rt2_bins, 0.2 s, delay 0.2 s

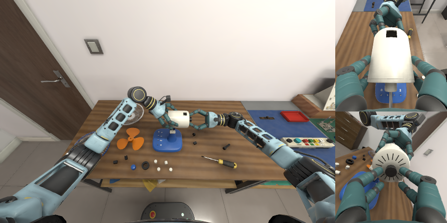R 509 -126 214, 8 99 -6, 78 -2 63, 32, tips 19 -24 131, 19 24 131, -19 24 131, -19 -24 131. L 500 -30 233, -1 -71 -70, -100 2 -1, 77, tips 19 46 130, 19 -47 131, -19 -48 131, -19 48 131. Base. Head 0 47. Camera 132 -1 681, 68 0 -73, 0 -100 0

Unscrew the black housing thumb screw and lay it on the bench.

0 126 128 128 130 155 128 180 128 128 128 128 128 128 128 128 128 128 128 128 128 128 128 128 128 128 113 128 128 128 128 128 128 128 128 128 128 128 128 128 128 128 128 128
